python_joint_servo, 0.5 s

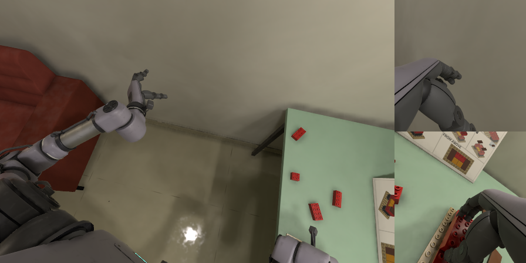R joints -21 9 110 -29 -85 86, 295 -418 50, 2 -1 -100, 16 -99 1, 57, tips 16 10 124, 24 82 125, 5 81 124, -12 43 56, -28 40 50. L joints -19 48 131 159 68 -53, 464 398 246, 83 -5 -56, -23 -94 -25, 96, tips 15 12 123, 26 -106 124, 5 -106 125, -16 -106 122, -40 -102 103. Torso joints 525. Base. Camera 207 30 833, 30 20 -93, 56 -83 0
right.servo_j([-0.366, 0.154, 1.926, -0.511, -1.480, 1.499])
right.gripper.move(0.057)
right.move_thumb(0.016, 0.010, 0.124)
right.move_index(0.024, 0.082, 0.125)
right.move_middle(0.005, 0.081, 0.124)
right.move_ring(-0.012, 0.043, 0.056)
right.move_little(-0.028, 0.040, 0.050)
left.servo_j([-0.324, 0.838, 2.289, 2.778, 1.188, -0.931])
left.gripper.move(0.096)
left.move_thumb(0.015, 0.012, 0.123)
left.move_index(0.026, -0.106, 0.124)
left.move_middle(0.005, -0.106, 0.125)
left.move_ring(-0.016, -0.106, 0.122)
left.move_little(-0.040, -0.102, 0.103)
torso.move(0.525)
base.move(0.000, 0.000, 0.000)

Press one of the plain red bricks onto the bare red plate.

right.servo_j([-0.359, 0.159, 1.925, -0.507, -1.484, 1.498])
right.gripper.move(0.060)
right.move_thumb(0.016, 0.008, 0.124)
right.move_index(0.024, 0.083, 0.125)
right.move_middle(0.005, 0.082, 0.125)
right.move_little(-0.027, 0.040, 0.051)
left.servo_j([-0.323, 0.844, 2.292, 2.782, 1.192, -0.929])
left.move_index(0.026, -0.105, 0.124)
